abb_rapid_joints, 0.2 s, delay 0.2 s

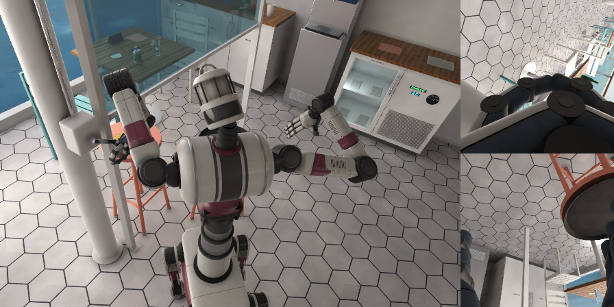R joints 142 109 68 131 -92 -102 -67, 350 -479 1109, 34 0 -94, 0 100 0, 126, tips 0 -75 145, 23 74 147, 0 74 147, -23 74 147. L joints 127 15 10 105 -55 -81 -5, 372 399 1002, -54 62 -57, -41 40 82, 0, tips 0 20 142, 23 40 40, 0 10 141, -23 39 44. Torso joints 257. Camera -658 241 2005, 69 -25 -68, -25 -96 10
T_ROB_R: MoveAbsJ [142.3,109.0,68.3,130.7,-92.3,-102.1,-66.7], vmax, fine, tool0;
T_ROB_R: g_MoveTo 126.1;
T_ROB_R: Set_thumb [0.0,-75.3,145.1];
T_ROB_R: Set_index [23.0,73.7,146.7];
T_ROB_R: Set_middle [0.0,73.7,146.7];
T_ROB_R: Set_ring [-23.0,73.7,146.7];
T_ROB_L: MoveAbsJ [127.0,14.5,10.3,104.8,-54.7,-80.8,-5.3], vmax, fine, tool0;
T_ROB_L: g_MoveTo 0.0;
T_ROB_L: Set_thumb [0.0,19.9,141.6];
T_ROB_L: Set_index [23.0,39.5,40.1];
T_ROB_L: Set_middle [0.0,9.6,140.9];
T_ROB_L: Set_ring [-23.0,38.7,43.8];
Set_torso [257.0];

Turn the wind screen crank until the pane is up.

T_ROB_R: MoveAbsJ [142.4,109.5,68.6,131.2,-92.3,-102.2,-66.7], vmax, fine, tool0;
T_ROB_R: Set_index [23.0,73.6,146.8];
T_ROB_R: Set_middle [0.0,73.6,146.8];
T_ROB_R: Set_ring [-23.0,73.6,146.8];
T_ROB_L: MoveAbsJ [141.1,14.5,11.7,107.3,-52.2,-90.1,-11.9], vmax, fine, tool0;
T_ROB_L: Set_thumb [0.0,-5.1,133.2];
T_ROB_L: Set_index [23.0,-11.2,20.3];
T_ROB_L: Set_middle [0.0,-1.3,21.6];
T_ROB_L: Set_ring [-23.0,-10.3,18.7];
